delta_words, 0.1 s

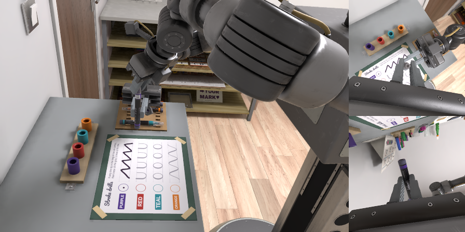R -58 453 659, -3 -1 -100, 100 0 -3, 14. L -59 372 655, -37 87 33, 67 0 74, 14. Base. Camera 1481, 5 57 82, 100 -9 0

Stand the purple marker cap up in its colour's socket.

R right 0 close 13 L up 2 tipaway 0 close 14 B500500500
